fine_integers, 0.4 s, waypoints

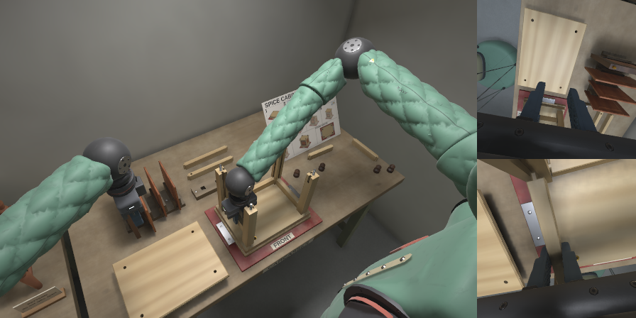R 559 83 124, 0 1 -100, 1 -100 -1, 17. L 581 380 373, 0 0 -100, 100 0 0, 34. Base. Camera 128 362 998, 57 -36 -74, -53 -85 1
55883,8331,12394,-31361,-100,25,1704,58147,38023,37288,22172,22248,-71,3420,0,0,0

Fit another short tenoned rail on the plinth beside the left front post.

55843,8297,7941,-31423,-120,-84,0,58161,38066,37422,22233,22325,125,3420,-37,57,0
